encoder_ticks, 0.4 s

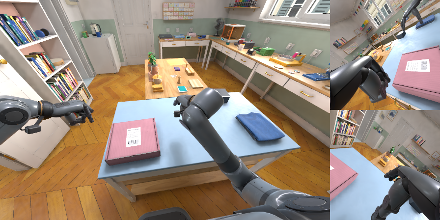R joints 17 24 -22 139 7 -100 34, 504 -145 203, 20 3 -98, 98 7 20, 96, tips 17 -13 121, 29 105 124, 6 107 124, -18 107 121. L joints 0 74 10 126 94 -58 -13, 513 274 208, 15 -18 -97, -68 69 -23, 0, tips 24 -44 81, 24 -48 124, 6 -44 75, -13 -40 67. Torso joints 579. Base. Head -9 43. Camera 132 -12 579, 72 -11 -68, -15 -99 0
2240,2322,1793,3631,2129,914,2439,96,17,-13,121,29,105,124,6,107,124,-18,107,121,2049,2891,2156,3487,3112,1393,1902,0,24,-44,81,24,-48,124,6,-44,75,-13,-40,67,579,0,0,2048,1950,2537

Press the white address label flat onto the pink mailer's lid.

2197,2352,1946,3659,2211,939,2363,96,17,-13,121,29,106,124,6,106,125,-18,107,121,1911,2879,2354,3479,3131,1333,1911,0,24,-45,81,24,-47,124,6,-44,75,-13,-40,66,580,0,0,2048,1949,2537
